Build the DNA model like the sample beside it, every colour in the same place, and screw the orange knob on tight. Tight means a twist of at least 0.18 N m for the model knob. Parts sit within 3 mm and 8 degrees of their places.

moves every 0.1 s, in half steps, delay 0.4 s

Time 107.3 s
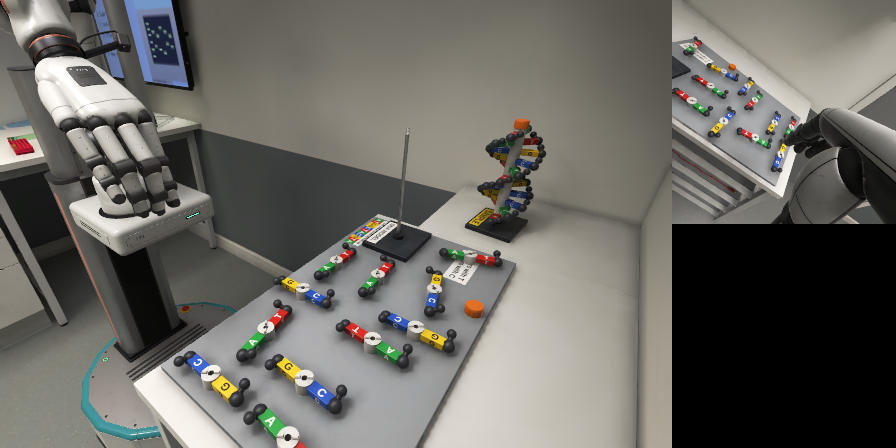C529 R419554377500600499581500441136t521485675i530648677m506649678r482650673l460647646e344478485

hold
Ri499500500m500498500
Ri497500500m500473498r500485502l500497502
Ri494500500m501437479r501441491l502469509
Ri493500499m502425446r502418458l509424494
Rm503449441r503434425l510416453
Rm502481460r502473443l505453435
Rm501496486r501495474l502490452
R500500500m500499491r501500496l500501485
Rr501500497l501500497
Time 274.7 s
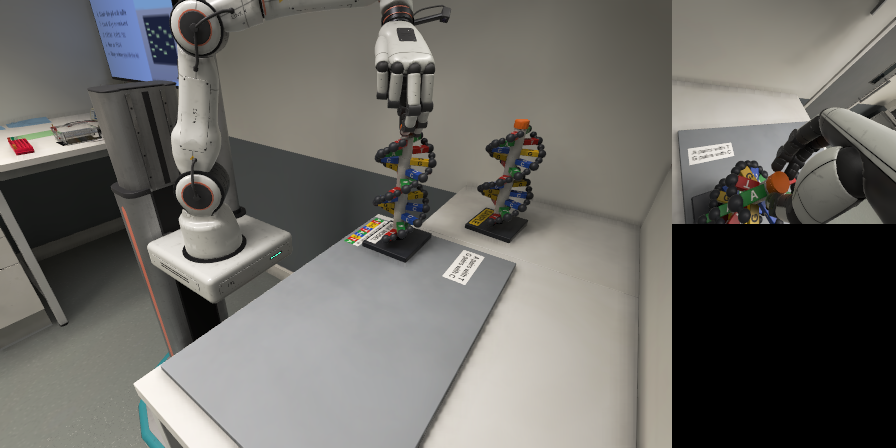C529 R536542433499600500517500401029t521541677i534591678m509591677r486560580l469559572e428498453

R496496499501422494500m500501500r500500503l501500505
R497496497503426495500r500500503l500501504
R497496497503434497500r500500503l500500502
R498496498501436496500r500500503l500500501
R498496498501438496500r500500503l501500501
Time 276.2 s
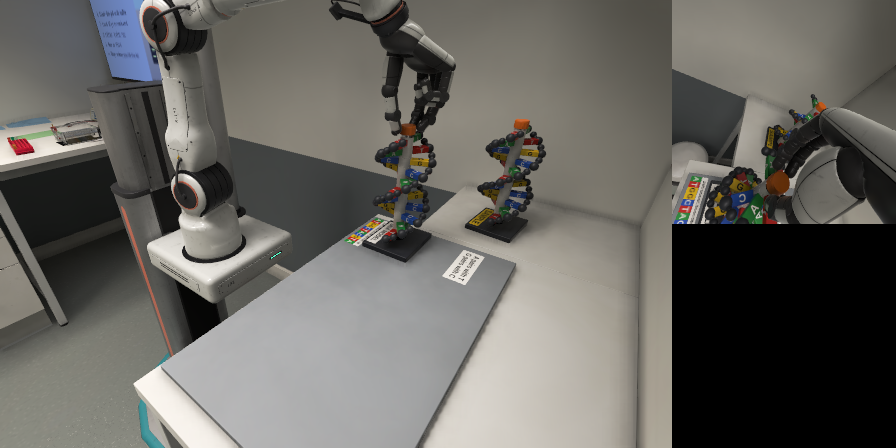C529 R536542433500600499582501557035t521538677i534594678m509595678r486557593l470556585e417497450

R500498500503438505500
R500498502503456505500
R500498502502476502500
hold
R496498499
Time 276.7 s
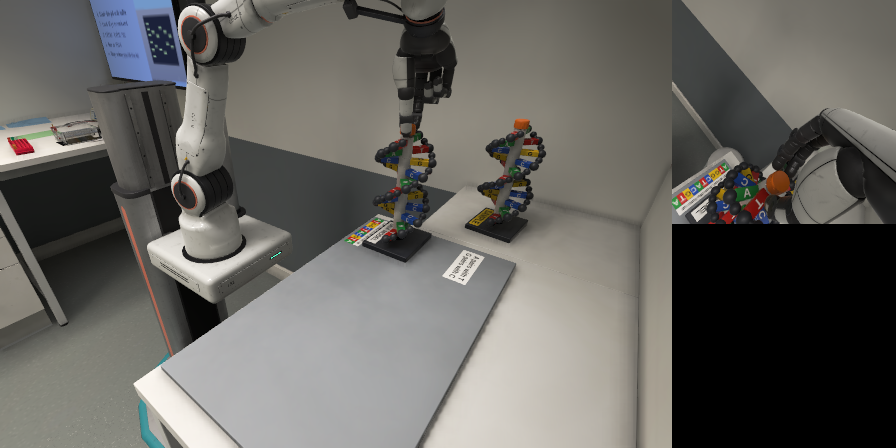C529 R536542432501600499525501597035t521538677i534594678m509595678r486557593l470556585e438501440

hold
hold
hold
hold
R494496501
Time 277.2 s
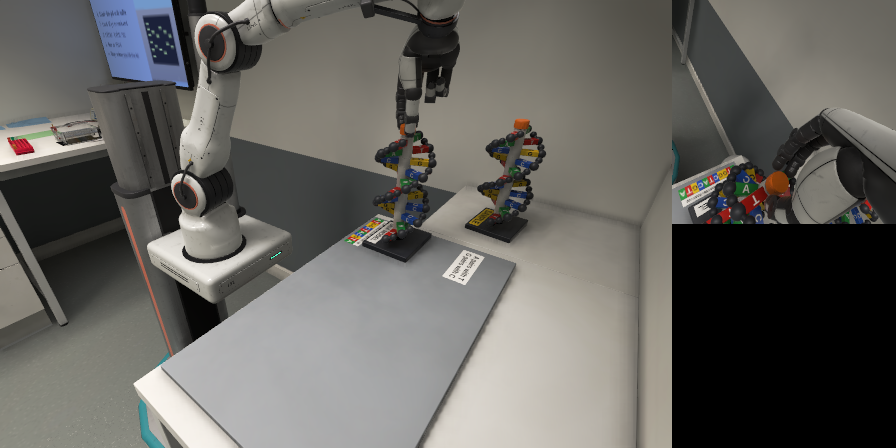C529 R537542432500600500510500599035t521538677i534594678m509595678r486557593l470556585e446504437

hold
R496498499
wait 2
Rt500505500i500495500m500496500
R496500499t500506500i500494500m500495500
Rt500506500i500494500m500495500
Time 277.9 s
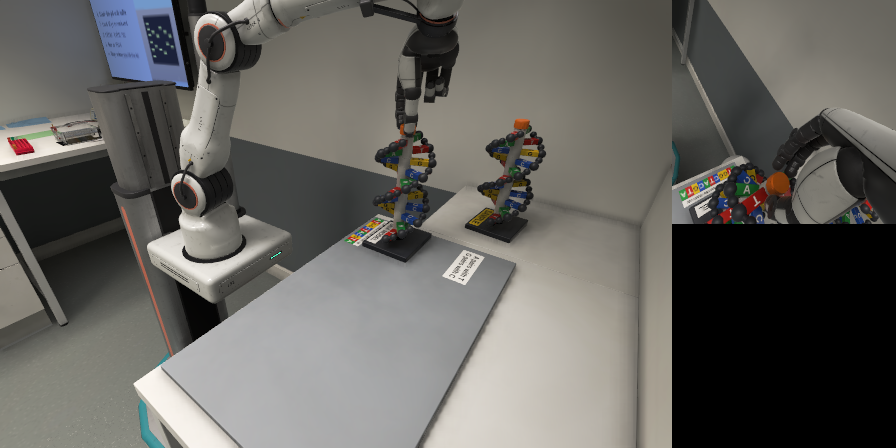C529 R536542432500600500510500599035t521538677i534594678m509595678r486557593l470556585e446504437

Rt500505500m500495500
Rt501504499i499497499m500498499
R496498499500502500500t501510497i499494498m500496498r500500497l500500497
R496500499500516500500t502517494i498491497m500493496r500500496l501500496
R496498499500532500500t502518495m500492497r500500496
R496498499500552500500i498490497r500500496l501501496
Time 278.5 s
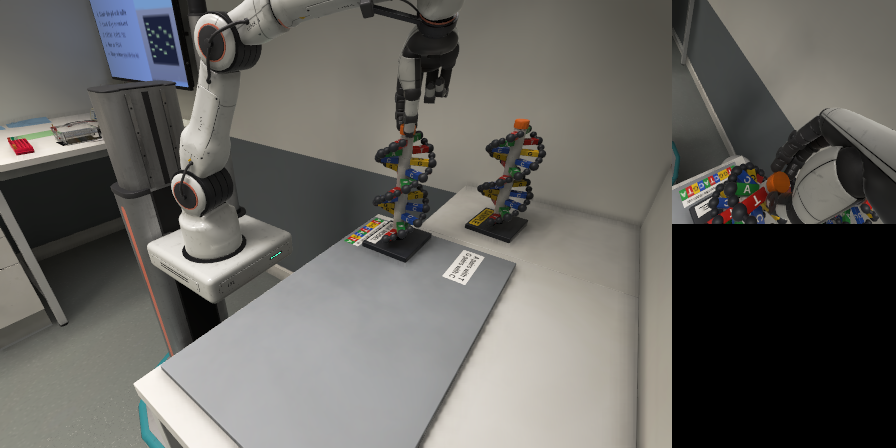C529 R536542432500600500510500599025t521543677i534589679m509590678r486557593l470556585e446504437

R496498501498568500500m499492497r500500496
R496498501498576498500r500501496l500501497
R496498499499578496500t502517495r500501496l500501497
R496498499499578496500
R496498499498574498500r499501496l500501497
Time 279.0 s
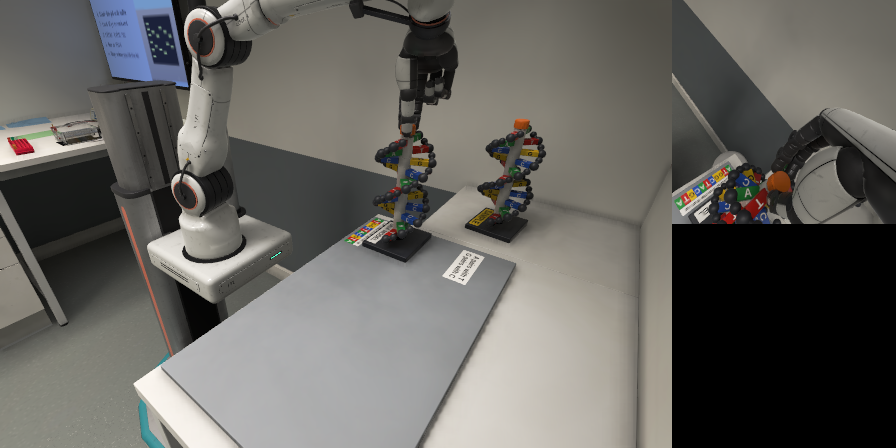C529 R536543432498600500533500595022t521545676i534588678m509590677r486557588l470556580e439502440

R496498499498570498500
R496498499497568497500r499501497l500501497
R496498499497566497500
R496498499498564498500r500502499l500501499
R496498499498564498500
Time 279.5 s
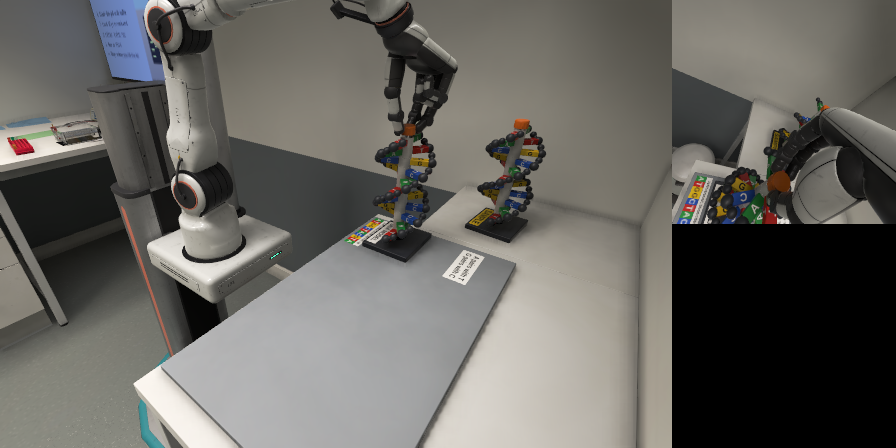C529 R536543433498600501586501550022t521545676i534588678m508589677r486558583l470558575e418497450

R496500499496564499500
R496500499496564501500
R496500499498566502500
R496500499498570502500
R496500499498574502500
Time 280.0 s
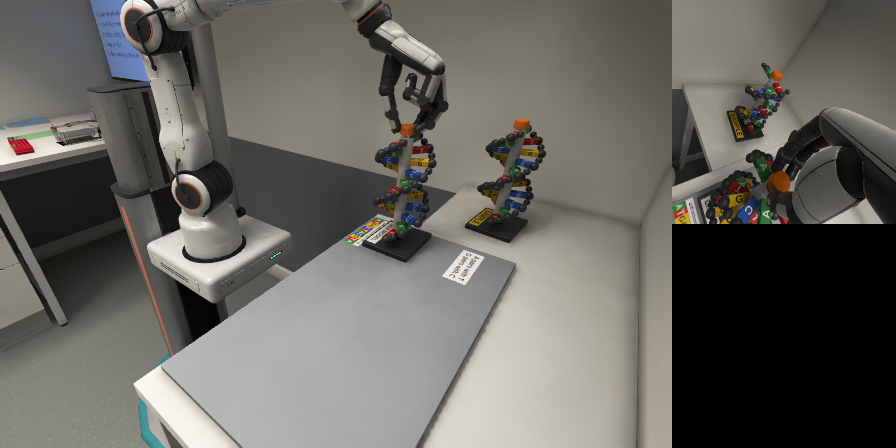C529 R536542433500600502600501490022t521545676i534588678m508589677r486560580l469560572e404497454

R496500499498576502500
R497500497498578502500t499516495r499501499
R498500498499578504500
R498500500499578504500
R498500500499578504500
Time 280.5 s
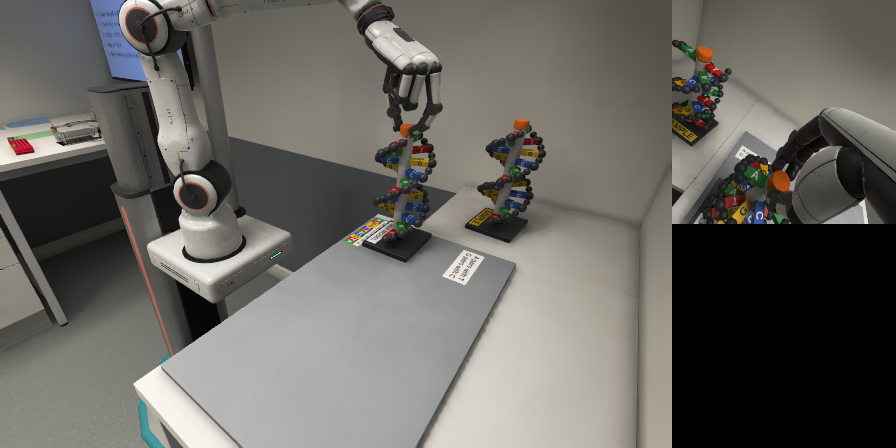C529 R536542433501600501573500432022t522545676i534589678m508589677r486560580l469560572e406497451

R496500499501578504500
R496500499501566504500
R496500499501548504500
R494500499501526504500
R494500499502510502500
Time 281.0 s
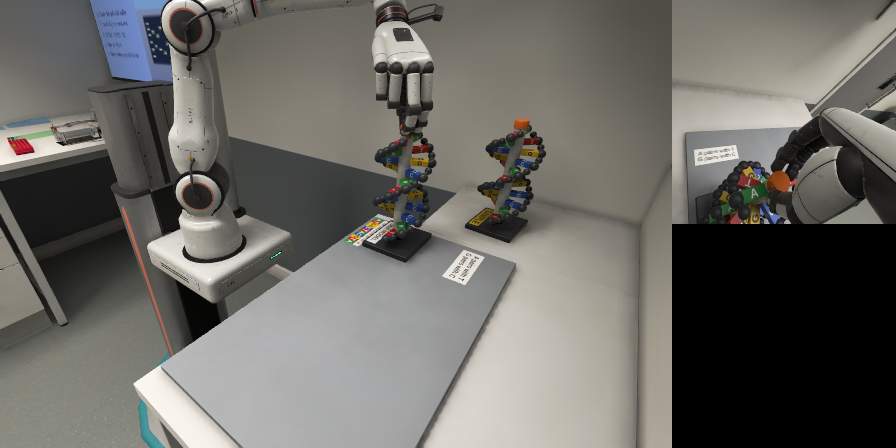C529 R536542433502600500507500400022t522545676i534588678m508589677r485561579l469560572e427498453

hold
hold
Rt500513497i499494498m500496499
R494498499500496502500t500504499i500498499m500499499
R494498499500482502500t500499500i500501500m500501500
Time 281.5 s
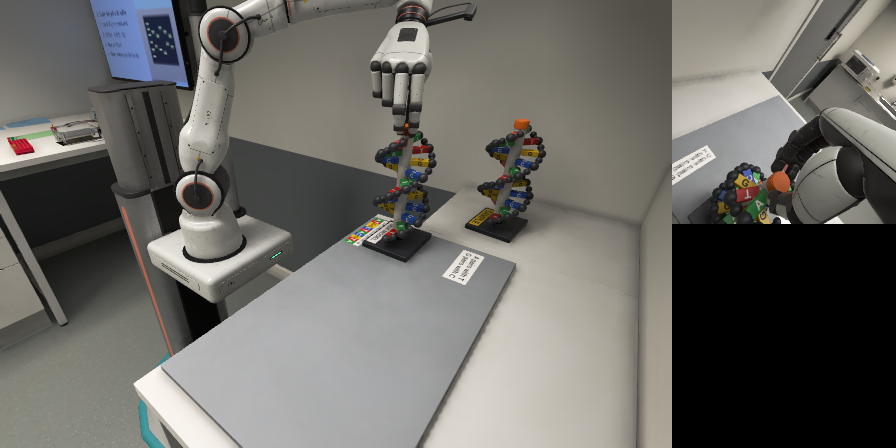C529 R537542433501600500469500405022t521544676i534588678m508588677r485561579l469560572e441501455

R494498499502462500500t500499500i500501500m500501500
R492498498502442500500t499499500i500502500m500502500
R494498499500428500500t499498500i500503500m500503500
R496496501500420498500t499497499i500504500m500504500
R496496501503418497500m500502500
R496498501503418497500t500498500i500503500r500499502l500499502
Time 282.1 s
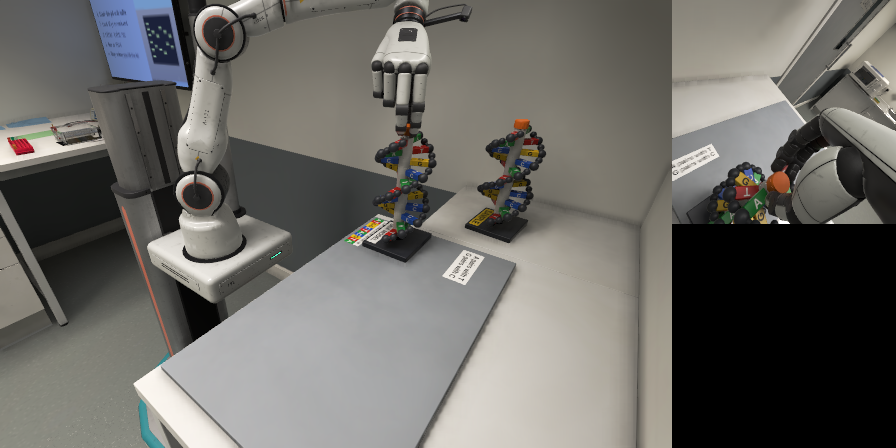C529 R537543433500600500482500402026t522542677i534589678m508589677r485561579l469560572e437500454

R496498499501420496500m500501500r500497509l501497507
R496498499501422494500r500499507l501498504
R496496499503420495500m501501501r500499504l501498506
R496496499503426495500r500500503l500500504
R497496497501430494500l500501504
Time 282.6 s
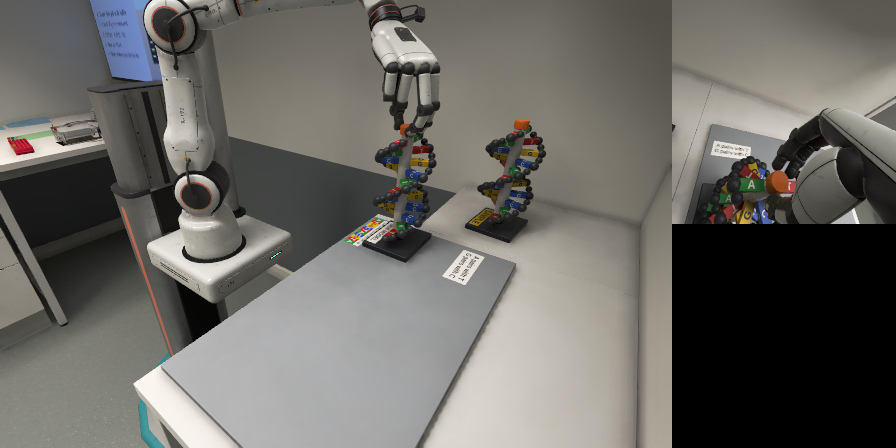C529 R536543433498600500551501414034t521538676i534594678m508593677r485560580l468559573e415497451

R498496498501434494500r500500503l501500502
R498496498501436496500r500500503l501500502
R498496498503438497500r500500503l501499501
R500496498503438497500l501499501
R500498498503436497500r500499502l501499501
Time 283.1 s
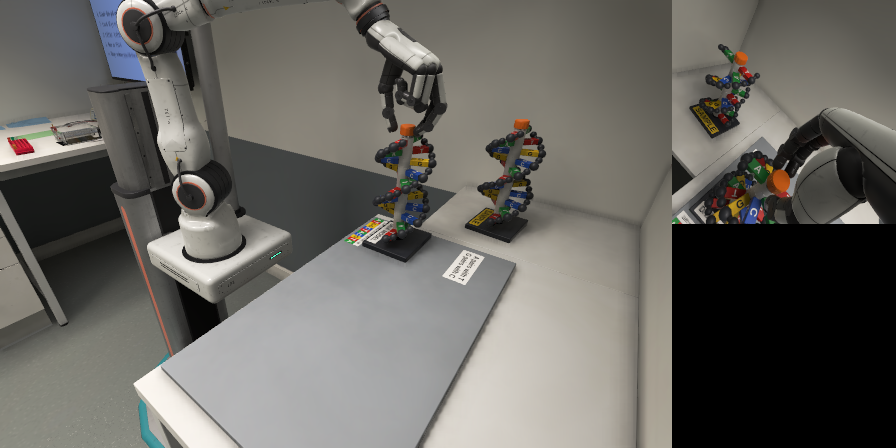C529 R536543433498600500594502467036t521538677i534595678m509595678r485558589l469557582e403497453

R500498498502434498500
R500498498502430498500
R500498498502426498500
R500498498502424498500
R500498498502422500500
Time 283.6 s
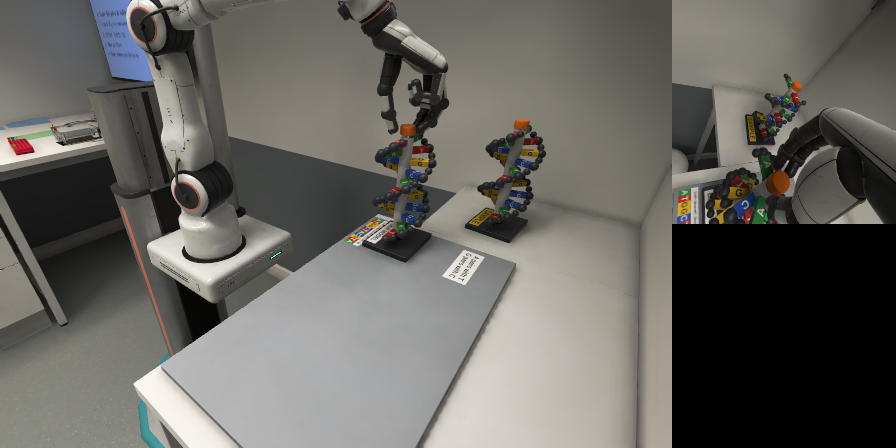C529 R536542433499600500597501526036t521538677i534595678m509595678r486558593l470556584e410497453

R500498498502422500500
R500500498502424500500
R500500500502436500500
R500498500502456502500
R498498502502476502500
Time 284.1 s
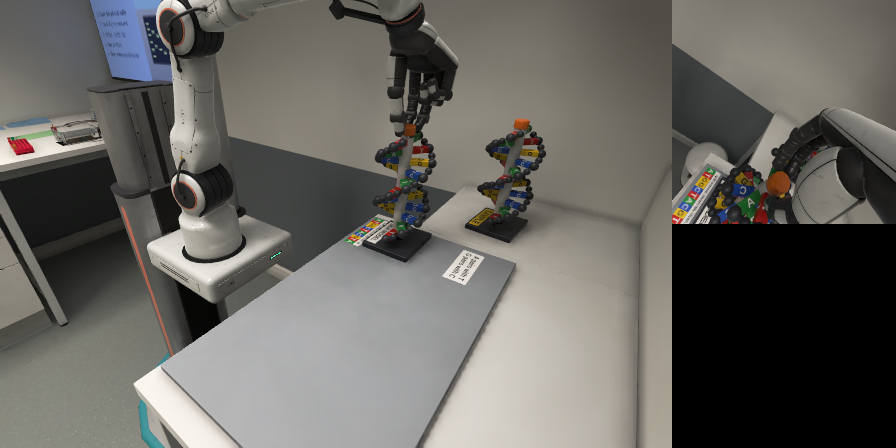C529 R536542432500600499558501582036t521538677i534595678m509595678r486557594l470555584e429498444

hold
R498498500
hold
Rt500502500i500498500m500498500
Rt500505500i500495500m500495500
